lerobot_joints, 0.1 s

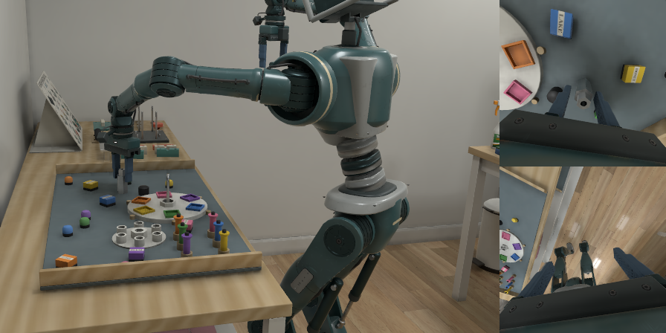R joints 138 42 -107 106 -53 97 -120, 378 -174 389, 0 0 -100, 0 -100 0, 110. L joints 96 35 -124 62 -70 66 -72, 578 309 65, 0 0 -100, 100 -7 0, 44. Torso joints 399. Base. Camera -640 1410 557, 55 -79 -27, -82 -58 4
{"right_j1.pos": 137.7, "right_j2.pos": 42.2, "right_j3.pos": -107.1, "right_j4.pos": 105.6, "right_j5.pos": -52.7, "right_j6.pos": 96.9, "right_j7.pos": -119.8, "right_grip.pos": 100, "left_j1.pos": 95.9, "left_j2.pos": 34.8, "left_j3.pos": -124.1, "left_j4.pos": 62.3, "left_j5.pos": -70.3, "left_j6.pos": 65.7, "left_j7.pos": -72.4, "left_grip.pos": 40, "t1.pos": 398.6, "forward.pos": 0.0, "left.pos": 0.0, "turn_left.pos": 0.0}

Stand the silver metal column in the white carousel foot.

{"right_j1.pos": 137.7, "right_j2.pos": 42.2, "right_j3.pos": -107.1, "right_j4.pos": 105.6, "right_j5.pos": -52.7, "right_j6.pos": 96.9, "right_j7.pos": -119.8, "right_grip.pos": 100, "left_j1.pos": 95.2, "left_j2.pos": 34.7, "left_j3.pos": -124.1, "left_j4.pos": 61.9, "left_j5.pos": -70.5, "left_j6.pos": 65.1, "left_j7.pos": -72.5, "left_grip.pos": 40, "t1.pos": 398.6, "forward.pos": 0.0, "left.pos": 0.0, "turn_left.pos": 0.0}
